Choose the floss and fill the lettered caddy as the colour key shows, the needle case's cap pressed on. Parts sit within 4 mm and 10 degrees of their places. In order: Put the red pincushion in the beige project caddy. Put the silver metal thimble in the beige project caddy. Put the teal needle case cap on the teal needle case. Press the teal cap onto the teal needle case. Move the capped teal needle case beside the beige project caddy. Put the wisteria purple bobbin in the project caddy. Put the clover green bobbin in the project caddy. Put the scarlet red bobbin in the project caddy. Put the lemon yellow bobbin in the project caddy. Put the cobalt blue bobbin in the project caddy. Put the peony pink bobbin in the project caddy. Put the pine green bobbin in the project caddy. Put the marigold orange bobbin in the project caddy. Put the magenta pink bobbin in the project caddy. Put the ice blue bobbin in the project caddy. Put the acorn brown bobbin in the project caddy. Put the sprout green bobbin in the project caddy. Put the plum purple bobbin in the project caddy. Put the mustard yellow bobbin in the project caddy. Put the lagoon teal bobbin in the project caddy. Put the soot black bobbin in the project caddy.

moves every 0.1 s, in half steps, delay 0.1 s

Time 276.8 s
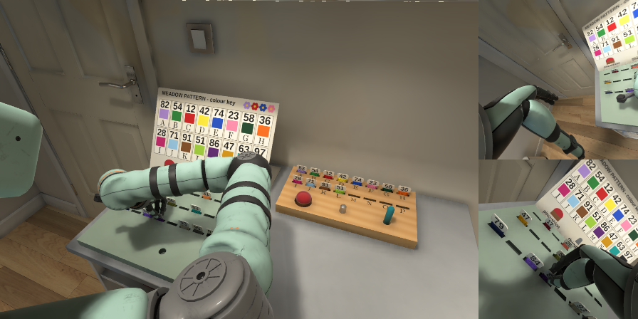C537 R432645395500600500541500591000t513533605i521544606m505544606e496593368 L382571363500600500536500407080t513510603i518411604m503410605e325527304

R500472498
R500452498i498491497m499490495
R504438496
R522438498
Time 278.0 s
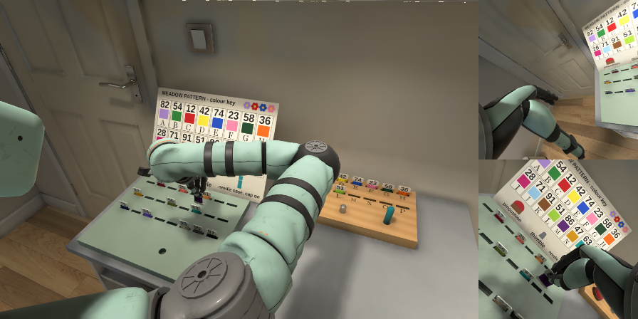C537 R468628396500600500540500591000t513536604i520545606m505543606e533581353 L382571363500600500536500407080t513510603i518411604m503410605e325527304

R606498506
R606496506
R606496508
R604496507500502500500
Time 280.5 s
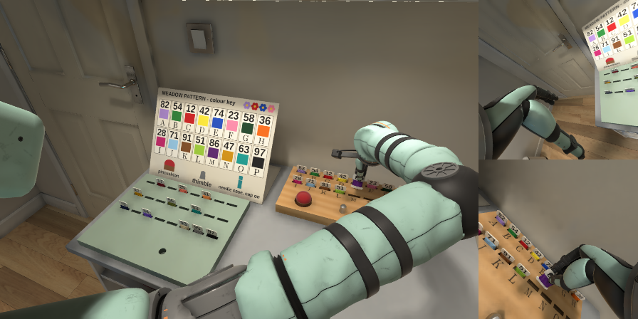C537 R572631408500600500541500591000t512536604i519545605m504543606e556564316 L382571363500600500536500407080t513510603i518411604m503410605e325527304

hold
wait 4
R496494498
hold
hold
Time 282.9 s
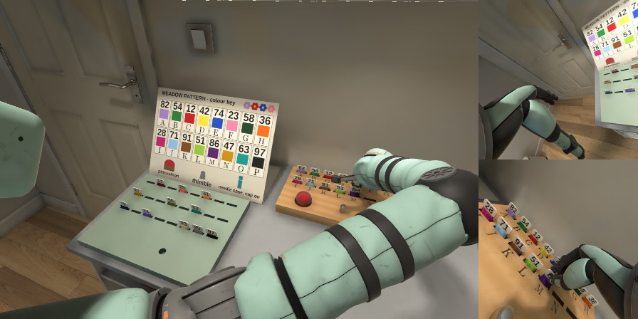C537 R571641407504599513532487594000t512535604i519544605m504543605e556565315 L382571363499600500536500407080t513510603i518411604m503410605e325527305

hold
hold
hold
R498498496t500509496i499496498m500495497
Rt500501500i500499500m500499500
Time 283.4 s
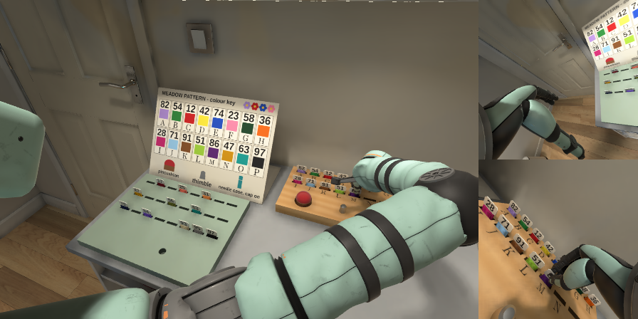C537 R571643407504599513532487594000t512535604i519544605m504543606e556566315 L382571363499600500536500407080t513510603i518411604m503410605e325527304

Rt500499500i500501500m500501500
Rt500499500i500502500m500502500
R500494498t500498500i500502500m500502500
R500492498t500498500i500503500m500503500
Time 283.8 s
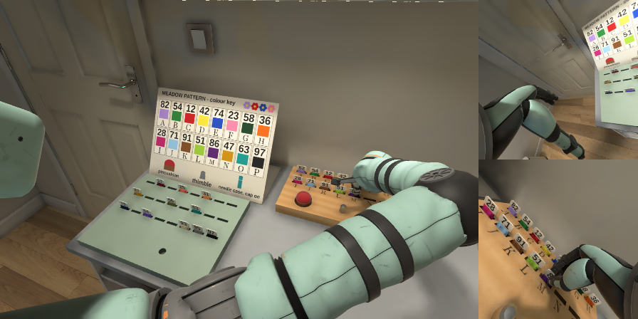C537 R571643407504599513532487594000t512533605i519546605m504545606e556566315 L382571363499600500536500407080t513510603i518411604m503410605e325527305

R498482498t500493500i500507500m500507500
R494470496i500505500
R477466488t501495500m501505500
R453468481i501501500
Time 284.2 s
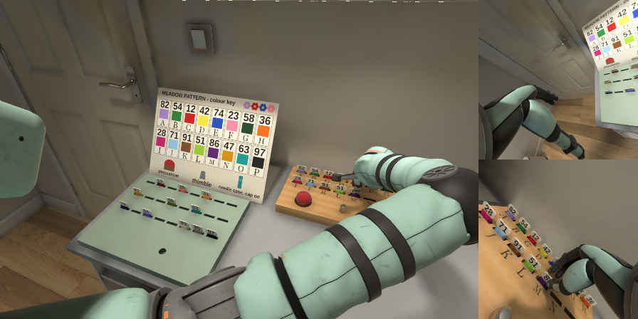C537 R570639407504599513532487594012t512527605i519552605m504551606e556564314 L382571363499600500536500407080t513510603i518411604m503410605e325527305

R428476475498500500500
R408486471
R396494475498502500500
R391496478498502502500
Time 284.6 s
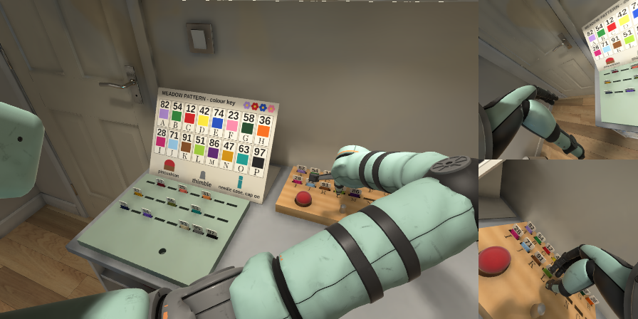C537 R551635401504599512533487594014t513526605i520552605m505553606e555558311 L382571363499600500536500407080t513510603i518411604m503410605e325527305

R391498484
R392498490498502502500
R390496496496502502500
R390496498e496552552
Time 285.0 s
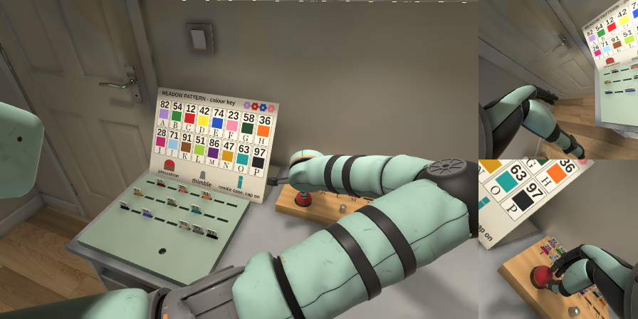C537 R530635399504599511535489593014t513526605i520552605m505553606e555561313 L382571363499600500536500407080t513510603i518411604m503410605e325527305

R392496502498500502500e487558563
R391496506496502502500e481564573
R391498506e468564580
R391498508498502500500e458560583
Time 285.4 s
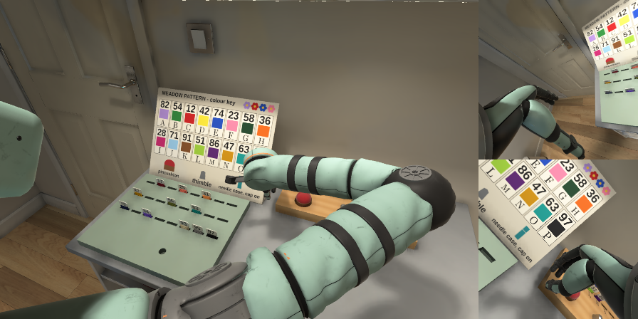C537 R506635401502600508536492593014t513526605i520552605m505553606e553573326 L382571363499600500536500407080t513510603i518411604m503410605e325527305

R391498512498502500500
R391496514498502502500
R393496516498502502500
R393496516498502500500
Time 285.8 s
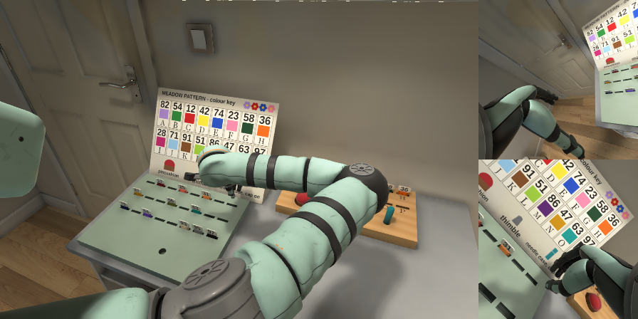C537 R482635404502600506537494593014t513526605i520552605m505553606e542585344 L382571363499600500536500407080t513510603i518411604m503410605e325527305

R393496516498502500500
R394496519498500502500
R394496521498500502500
R396496521498502502500
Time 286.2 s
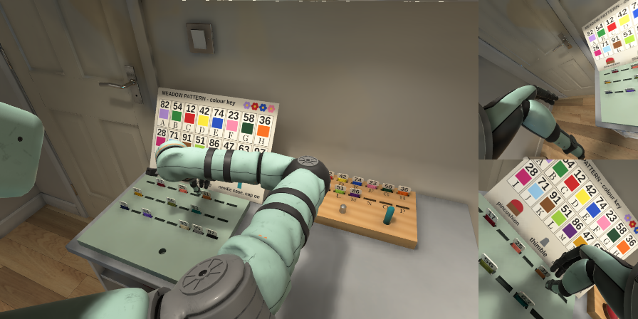C537 R459635409502600503538496592014t513526605i520552605m505553606e523591359 L382571363499600500536500407080t513510603i518411604m503410605e325527304

R396498523
R396496523500502502500
R396496525500502502500
R398498525500500502500
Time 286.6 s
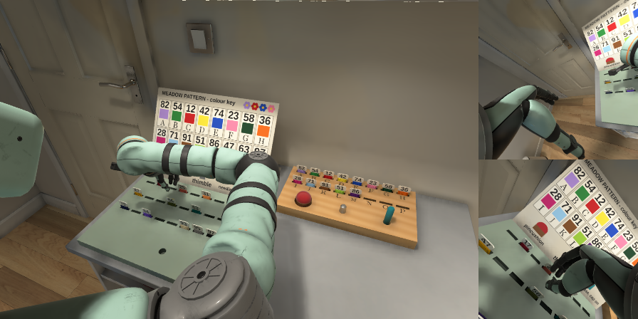C537 R436635414501600501540498592014t513526605i520552605m505553606e500592368 L382571363499600500536500407080t513510603i518411604m503410605e325527304

R404500523500500502500
R414504522
R432510519
R449514514502500502500
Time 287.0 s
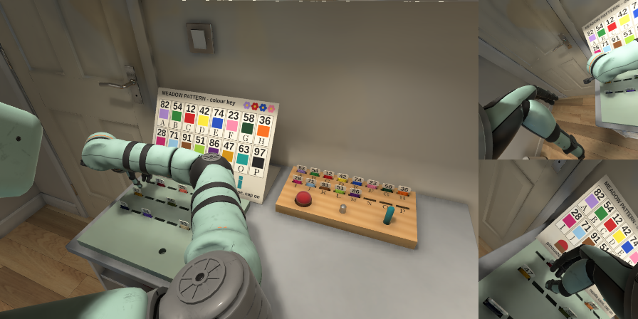C537 R413637420501600500541500591014t513526605i520552605m505553606e472593368 L382571363500600500536500407080t513510603i518411604m503410605e325527304

R471518510
R488518505
hold
hold
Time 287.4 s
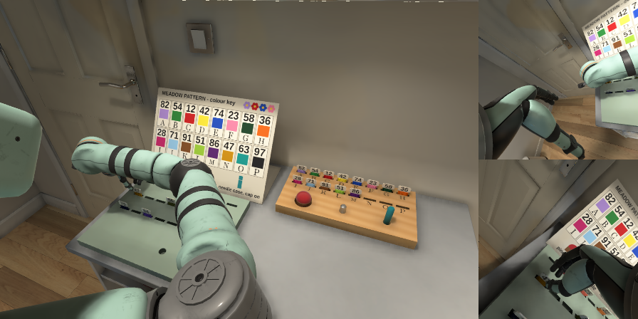C537 R408640422501600500541500591014t513526605i520552605m505553606e466594366 L382571363500600500536500407080t513510603i518411604m503410605e325527304

R504498498500500502500
hold
hold
hold
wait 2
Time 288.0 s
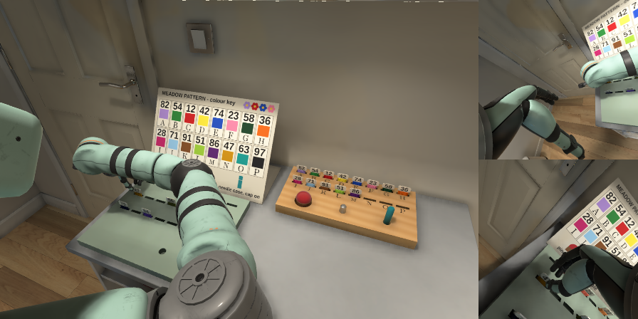C537 R409641422500600500541500591014t513526605i520552605m505553606e467595366 L382571363500600500536500407080t513510603i518411604m503410605e325527304

R506498498
hold
hold
hold
R502508498
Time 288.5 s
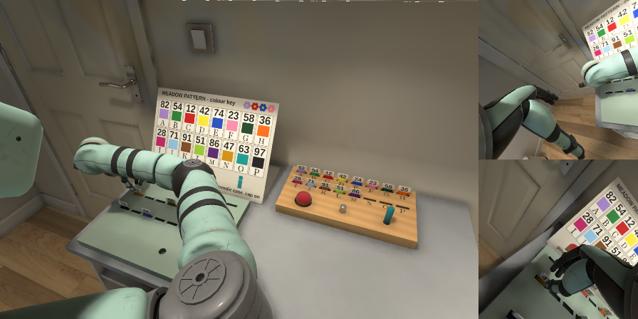C537 R409641422500600500541500591014t513526605i520552605m505553606e467595367 L382571363500600500536500407080t513510603i518411604m503410605e325527304

R504518498t500504500i500497500m500496500
R504518498t500506500i500495500m500494500
R502512498t500506500i500495500m500494499
R500506498t500506500i500494500m500494499
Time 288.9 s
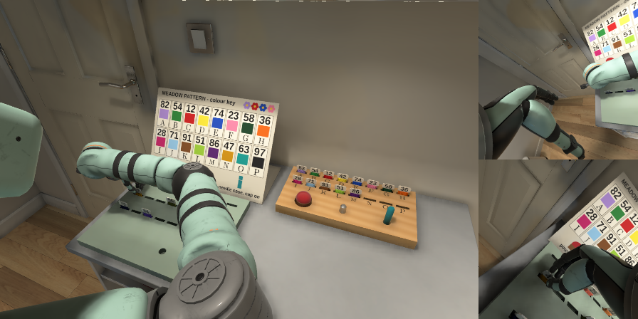C537 R409645422500600500541500591007t513530605i520549606m505549606e467596366 L382571363500600500536500407080t513510603i518411604m503410605e325527304

R502502498t500506500i500494500m500494500
Rt500503500i500496500m500499500
Rt501508497i499496498m500497498
Rt502516493i498494497m499494496
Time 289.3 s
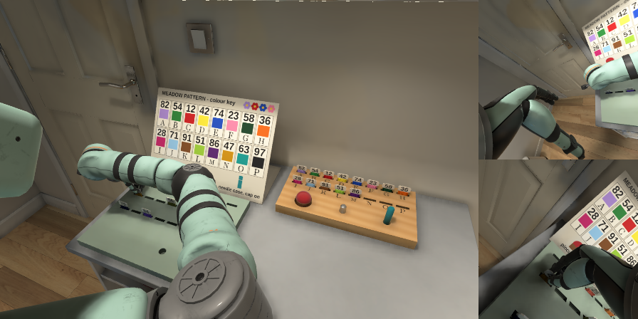C537 R409646422500600500540500591000t513533605i521545606m505545606e467597366 L382571363500600500536500407080t513510603i518411604m503410605e325527304

R502496498t502520491i497492496m499491495
R502484496t502518492
R502468496i498491496m500490495
R502452498
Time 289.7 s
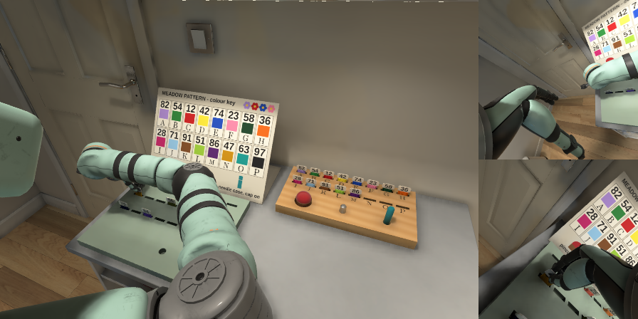C537 R409643422500600500541500591000t513536604i520544605m505544605e467596366 L382571363500600500536500407080t513510603i518411604m503410605e325527304

R504438496i498491496m499491495
R521438489e521468510
R541446481
R568462473
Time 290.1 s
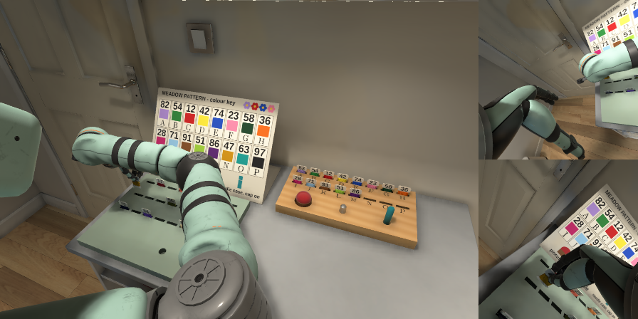C537 R412632421500600500540500591000t513536604i520544605m505544605e470591368 L382571363500600500536500407080t513510603i518411604m503410605e325527304

R593476466
R603488463
R605494463
R603496467
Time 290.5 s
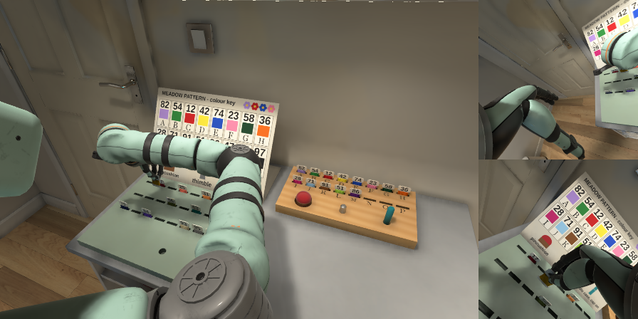C537 R431628414499600501540499592000t513536604i520544605m504544605e491589369 L382571363500600500536500407080t513510603i518411604m503410605e325527304

R604498469
R606498469
R606498471
R604500473
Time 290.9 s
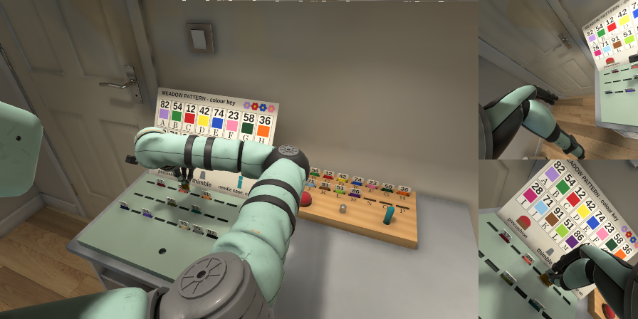C537 R454628407500600501540499592000t513536604i520544605m504544605e514587364 L382571363500600500536500407080t513510603i518411604m503410605e325527304

R606500475498502498500
R606498479
R606498481
R606498481
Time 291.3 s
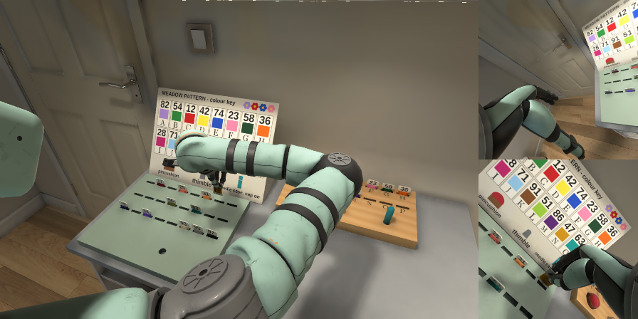C537 R477628403500600501541499591000t513536604i520544605m504544605e534584352 L382571363500600500536500407080t513510603i518411604m503410605e325527304

R605498483
R605496487
R605496489
R607496492t501517492
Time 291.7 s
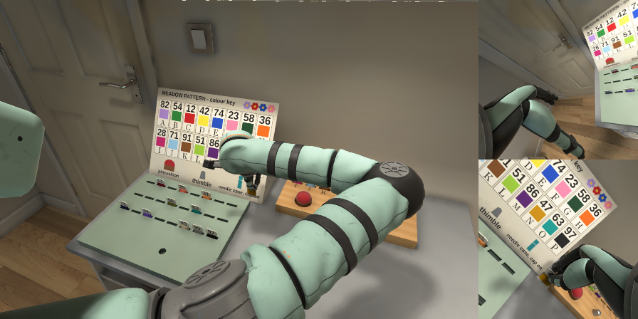C537 R501628400500600500541500591000t513536604i520544605m504544605e549577335 L382571363500600500536500407080t513510603i518411604m503410605e325527304

R605496493
R605496493
R605496495
R604496499500502500500
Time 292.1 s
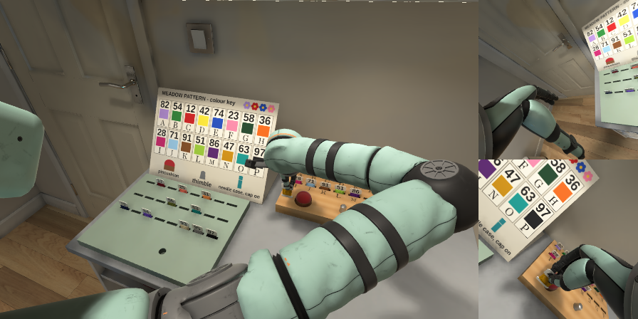C537 R524628398500600500541500591000t513536604i520544605m504544605e555565318 L382571363500600500536500407080t513510603i518411604m503410605e325527305

R604496501
R604496503
R604496503
R604496505
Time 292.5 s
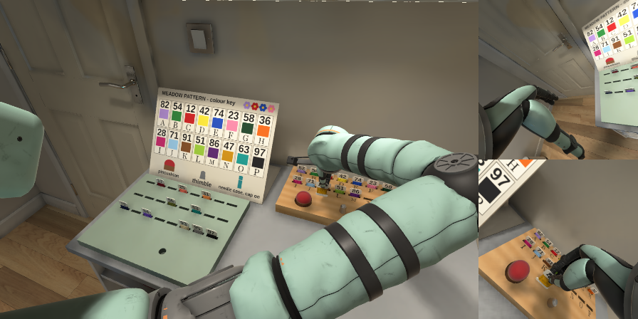C537 R550628399500600500542500591000t512536604i520544605m504544605e555556310 L382571363500600500536500407080t513510603i518411604m503410605e325527305

R604496509
R597496511
R588498508
R572502507t500517493
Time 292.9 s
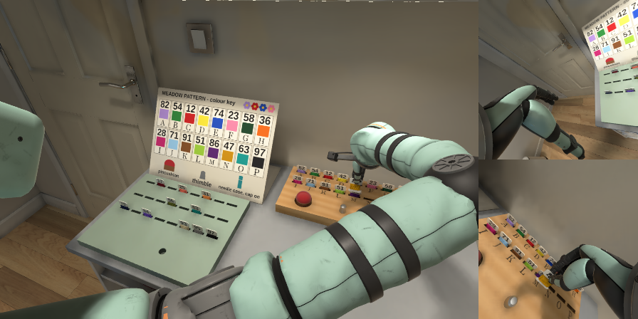C537 R570628402500600500542500591000t512536604i520544605m504544605e555557310 L382571363500600500536500407080t513510603i518411604m503410605e325527305

R554506506
R534510504
R518510501
R506504498
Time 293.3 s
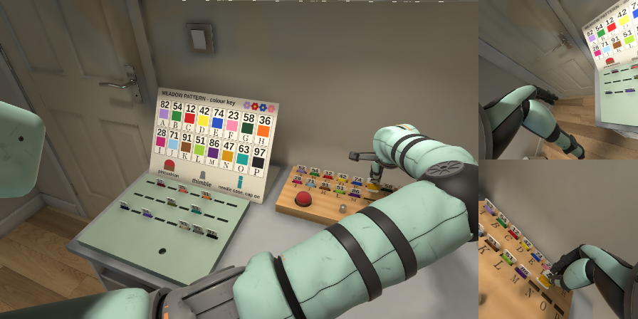C537 R581631403500600500542500591000t512536604i520544605m504544605e556562314 L382571363499600500536500407080t513510603i518411604m503410605e324527304

hold
R498496498
hold
hold
hold
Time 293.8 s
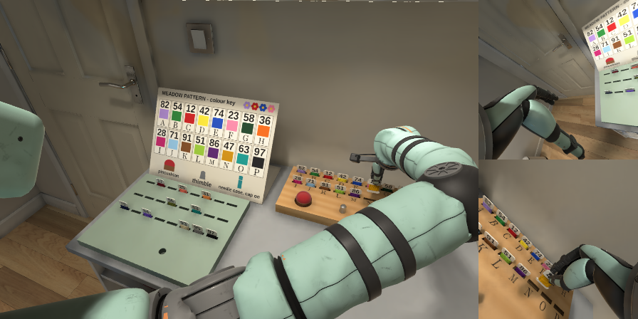C537 R581631403500600500542500591000t512536604i520544605m504544605e556562314 L382571363499600500536500407080t513510603i518411604m503410605e325527304

hold
hold
R494494498
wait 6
R500504496508498503500
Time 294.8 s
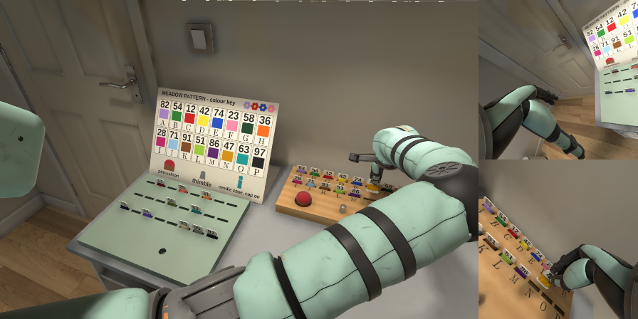C537 R581631403500600500542500591000t512536604i520544605m504544605e556562314 L382571363499600500536500407080t513510603i518411604m503410605e325527304

R500514494514498503500
R501520492514500503500
R501520492514500503500
R500518494
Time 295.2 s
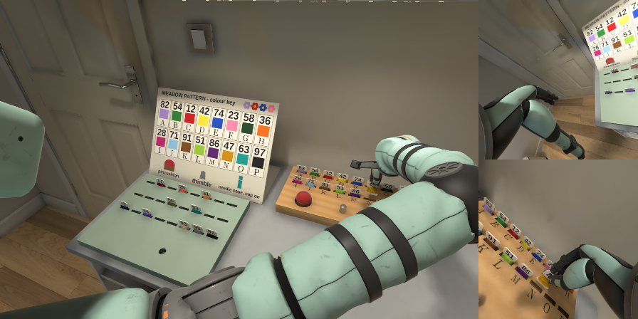C537 R581635403498600509541493591000t512536604i520544605m504544605e556562313 L382571363500600500536500407080t513510603i518411604m503410605e325527304

R498516496m500490495
R498514498
R498512498
R498510498
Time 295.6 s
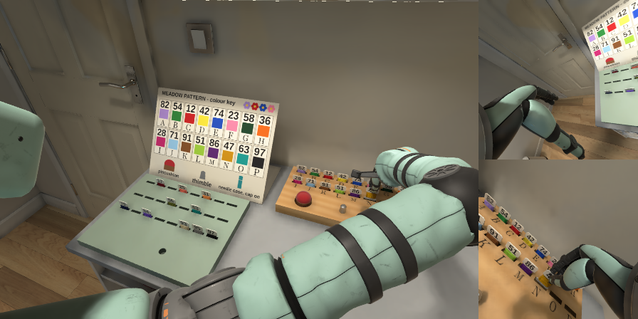C537 R581639403498599511541491591000t512535604i520544605m504544605e556563313 L382571363499600500536500407080t513510603i518411604m503410605e325527304

R498508498
R498506498
R498504498
hold
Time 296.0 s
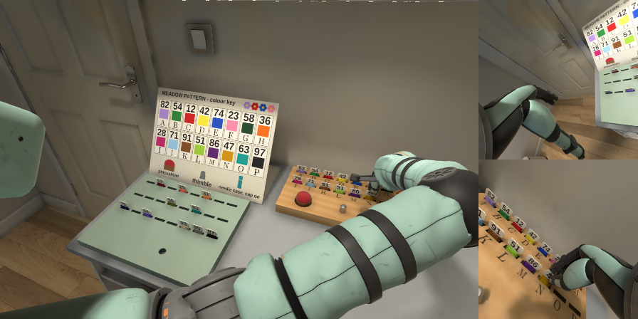C537 R581642403498599511541491591000t512535604i520544605m504544605e556565314 L382571363499600500536500407080t513510603i518411604m503410605e325527304

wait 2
R498496496t500509497i499496498m500495497
R498498498t500499500i500499500m500499500
Ri500501500m500501500
Rt500499500i500502500m500502500
